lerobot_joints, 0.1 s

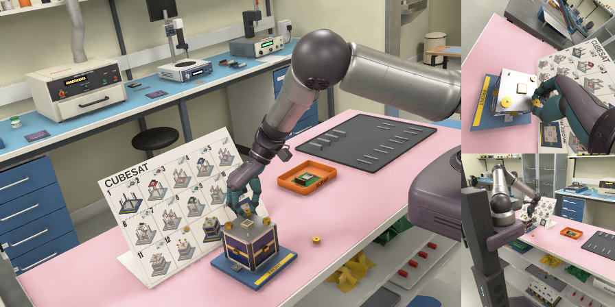R joints -52 65 -52 97 -74 -63 63, 534 240 988, -1 0 -100, 39 92 0, 11, tips 15 34 124, 24 60 125, 6 60 125, -10 43 56, -22 42 51. Torso joints 845. Base. Camera -223 833 1585, 73 -55 -41, -64 -75 -14
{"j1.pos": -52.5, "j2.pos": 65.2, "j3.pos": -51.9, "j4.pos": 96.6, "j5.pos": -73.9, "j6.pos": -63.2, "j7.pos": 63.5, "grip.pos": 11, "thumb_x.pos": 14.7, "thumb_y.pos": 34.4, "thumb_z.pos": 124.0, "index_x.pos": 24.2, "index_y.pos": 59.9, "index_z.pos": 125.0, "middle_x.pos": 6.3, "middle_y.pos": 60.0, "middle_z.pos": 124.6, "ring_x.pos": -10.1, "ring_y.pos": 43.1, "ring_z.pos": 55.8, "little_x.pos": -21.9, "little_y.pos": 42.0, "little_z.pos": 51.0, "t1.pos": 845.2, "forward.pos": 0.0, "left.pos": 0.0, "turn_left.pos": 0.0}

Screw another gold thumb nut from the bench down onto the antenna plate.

{"j1.pos": -62.9, "j2.pos": 61.7, "j3.pos": -51.5, "j4.pos": 105.7, "j5.pos": -61.9, "j6.pos": -37.9, "j7.pos": 86.2, "grip.pos": 0, "thumb_x.pos": 18.6, "thumb_y.pos": 56.0, "thumb_z.pos": 115.8, "index_x.pos": 21.4, "index_y.pos": 47.0, "index_z.pos": 120.0, "middle_x.pos": 6.3, "middle_y.pos": 52.7, "middle_z.pos": 122.0, "ring_x.pos": -10.2, "ring_y.pos": 43.3, "ring_z.pos": 55.6, "little_x.pos": -21.6, "little_y.pos": 42.0, "little_z.pos": 51.1, "t1.pos": 843.9, "forward.pos": 0.1, "left.pos": 0.0, "turn_left.pos": 0.0}
